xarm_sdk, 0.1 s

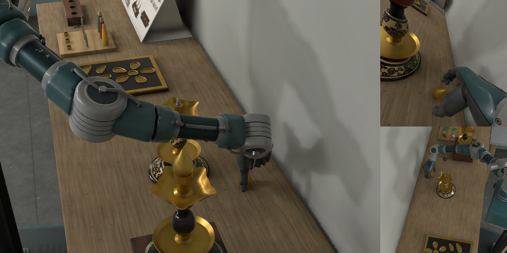R 619 -261 40, -1 -1 -100, 25 97 -1, 65, tips 16 4 125, 23 84 126, 6 85 125, -10 40 66, -21 39 59. Base. Camera 402 -1246 888, 7 81 -58, 100 -8 0
arm.set_servo_cartesian([619.3, -260.6, 40.5, -179.6, -0.3, 165.3])
arm.set_gripper_position(579)
arm.move_thumb(15.5, 4.0, 125.0)
arm.move_index(23.4, 83.8, 125.5)
arm.move_middle(6.4, 84.9, 125.5)
arm.move_ring(-10.0, 40.1, 66.0)
arm.move_little(-21.2, 39.4, 59.4)
base.move(0.0, 0.0, 0.0)

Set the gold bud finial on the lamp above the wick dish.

arm.set_servo_cartesian([618.8, -260.5, 32.5, -179.5, -0.1, 165.2])
arm.set_gripper_position(473)
arm.move_thumb(14.5, 12.0, 124.0)
arm.move_index(23.4, 78.8, 125.5)
arm.move_middle(6.4, 78.9, 125.5)
arm.move_ring(-10.0, 40.1, 65.7)
arm.move_little(-21.3, 39.5, 59.2)
